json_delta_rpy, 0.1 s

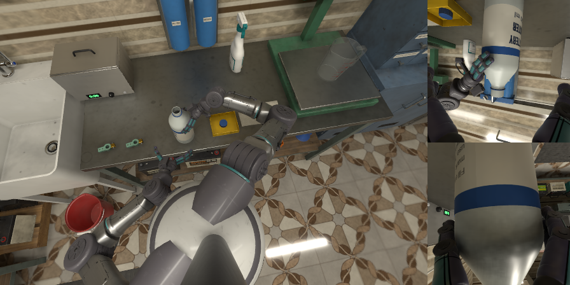R 307 -259 137, 51 59 -63, -76 65 0, 83, tips 0 -50 96, 8 46 97, -8 47 97. L 251 -145 164, 42 -80 -42, 89 46 0, 83, tips 0 63 88, 8 -63 88, -8 -62 88. Camera 12 -46 789, 21 -30 -93, -82 -57 0

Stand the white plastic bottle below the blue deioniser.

{"right": {"grip": 0.93, "thumb": {"thumb_x": 0.0, "thumb_y": 1.6, "thumb_z": -0.1}, "index": {"index_x": 0.0, "index_y": -0.9, "index_z": 0.4}, "middle": {"middle_x": 0.0, "middle_y": -1.4, "middle_z": 0.0}}}
